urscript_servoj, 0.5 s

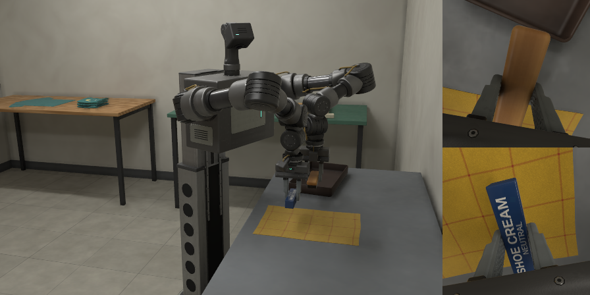R joints 106 13 -117 123 -62 1 83, 409 -110 896, 0 0 -100, -91 -41 0, 29. L joints 102 12 -109 131 -70 -2 141, 368 106 898, 0 0 -100, 91 41 0, 37. Torso joints 713. Base. Camera 1251 -1426 1487, -64 72 -26, 75 66 -2
servoj([1.8524, 0.2237, -2.0363, 2.1497, -1.0883, 0.0176, 1.4433]) # right
rq_move(188) # right
servoj([1.7766, 0.2134, -1.9076, 2.2878, -1.2233, -0.0382, 2.4586]) # left
rq_move(169) # left
set_torso([0.713])
set_base([0.000, 0.000, 0.0000])

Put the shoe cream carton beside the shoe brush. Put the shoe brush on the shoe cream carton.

servoj([1.7000, 0.2044, -2.1014, 2.0635, -1.0630, -0.1194, 1.3720]) # right
rq_move(201) # right
servoj([1.7646, 0.2113, -1.9139, 2.2789, -1.2231, -0.0503, 2.4511]) # left
rq_move(181) # left
